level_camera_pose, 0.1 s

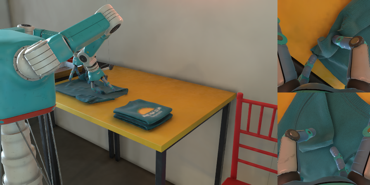R -200 496 1378, 25 92 31, -58 40 -71, 45, tips 0 -29 123, 96 0 109, 0 29 123, -96 0 109. L -349 498 1617, 9 99 10, 78 -1 -63, 48, tips 0 31 123, 95 0 110, 0 -31 124, -95 0 109. Base. Camera 534, 0 36 93, 100 1 0
R450624595525592531442540429045t500500500i500500500m500500500r500500500 L413625654509599510578499437048t500500500i500500500m500500500r500500500 B500500500

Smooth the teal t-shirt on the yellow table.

R450624594524592530441539429045t500499499i501500499 L412624654509599510578499437049i501500499m500499500r499500499
